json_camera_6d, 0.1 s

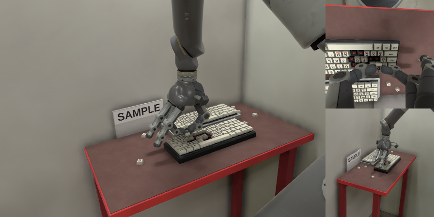R 74 77 806, 1 93 36, -91 16 -37, 9, tips 0 -20 158, 30 111 167, 0 13 160, -30 113 166. Camera 443, -8 -92 -38
{"arm": {"position": [0.074, 0.077, 0.806], "rotation": [0.403, 0.324, -0.856, -0.915, 0.155, -0.372], "gripper": 0.009, "thumb": [0.000, -0.020, 0.158], "index": [0.030, 0.111, 0.167], "middle": [0.000, 0.013, 0.160], "ring": [-0.030, 0.113, 0.166]}}

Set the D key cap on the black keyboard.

{"arm": {"position": [0.097, 0.083, 0.810], "rotation": [0.425, 0.315, -0.848, -0.905, 0.161, -0.394], "gripper": 0.000, "thumb": [0.000, -0.018, 0.157], "index": [0.030, 0.111, 0.167], "middle": [0.000, 0.010, 0.159], "ring": [-0.030, 0.113, 0.167]}}
